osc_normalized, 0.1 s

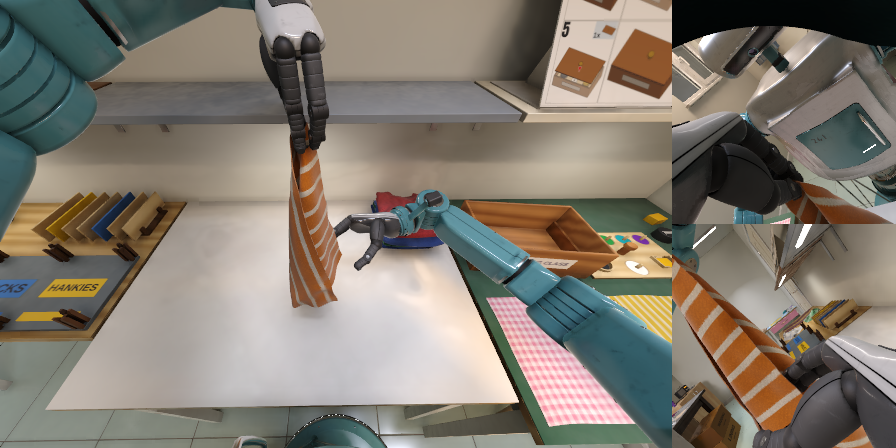R 409 -17 994, -86 50 -14, 50 87 0, 44, tips 15 17 124, 21 76 125, 4 76 125. L 404 36 1225, -24 -10 -97, 89 38 -26, 0, tips 15 -43 124, 22 -50 126, 5 -48 125. Base. Head 0 46. Camera 159 0 1338, 70 0 -72, 0 -100 0

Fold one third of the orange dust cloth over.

[0.000, -0.002, -0.015, 0.000, 0.000, 0.000, 0.08, 0.000, 0.000, 0.000, 0.000, 0.000, 0.000, 0.000, 0.000, 0.000, 0.000, 0.000, 0.000, 0.000, 0.000, 0.000, 1.00, 0.000, 0.000, 0.000, 0.000, 0.000, 0.000, 0.000, 0.000, 0.000, 0.000, 0.000, 0.000, 0.000, 0.000]
